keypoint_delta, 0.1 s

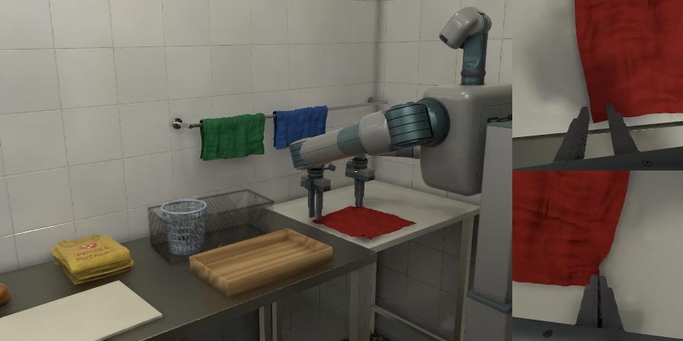R 444 687 2149, 0 100 0, -63 0 78, 2. L 230 683 1987, 0 100 0, 62 0 -78, 29. Base. Camera 710, -1 24 97, 100 2 0

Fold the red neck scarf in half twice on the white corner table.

R500501500497499504503499497 L500502498507501493495500509 B500500500
